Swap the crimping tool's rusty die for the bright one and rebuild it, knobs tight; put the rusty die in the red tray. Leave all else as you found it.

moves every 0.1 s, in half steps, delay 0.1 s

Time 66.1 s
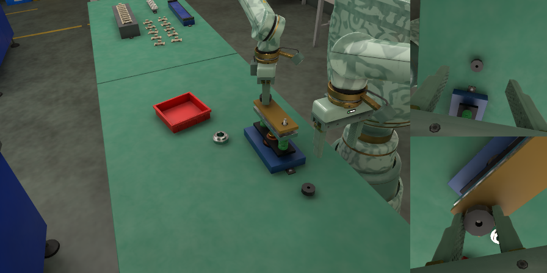C538 R533639458501600500492500400035e515550519 L557626383500600500405500469073e609559334

R498498502498384502500
R498498500498384502500
R498498500498384502500
R498498500498390502500
R498498500498428502500
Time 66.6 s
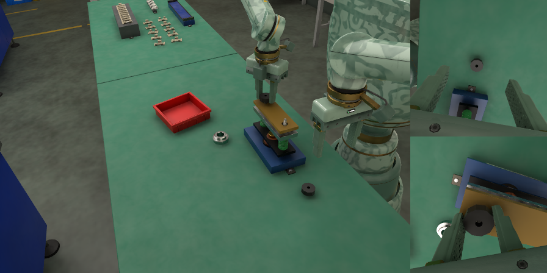C538 R532639458501600501586500449035e517544516 L557626383500600500405500469073e609559334

R498498498498472502500
hold
hold
R498498498498546502510
R498498498498594500500
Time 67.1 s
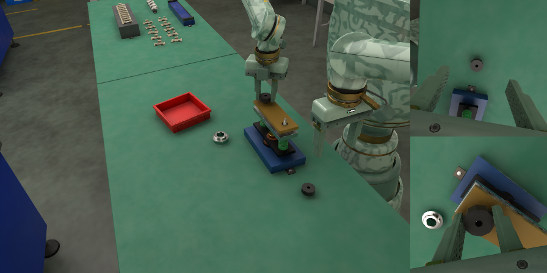C538 R532638458500600500587500451045e517544516 L557626383500600500405500469073e609559334

R500500500498616500500
R502500502500616500500
R502498500500616500500
R502498500500618500500
R500500500500616500500
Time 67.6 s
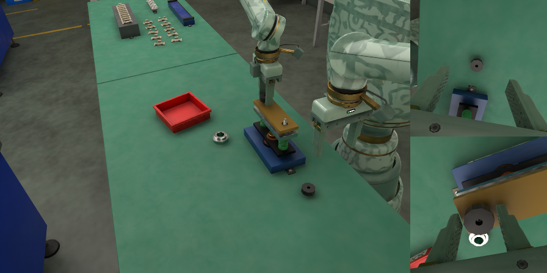C538 R532638458500600500512500401045e516548519 L557626383500600500405500469073e609559334

R500500502498616498500
R500500500498616500500
R502500500500618500500
R502500500500618500500
R500498500500616500500
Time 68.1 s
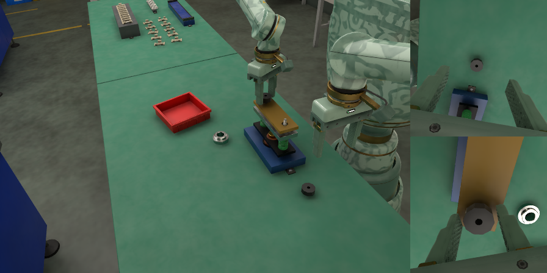C538 R532638458500600500420500440045e514554521 L557626383500600500405500469073e609559334

R502500502500616498500
R500500500500616500500
R500500500500616500500
R502500500500618500500
R502500500500616500500
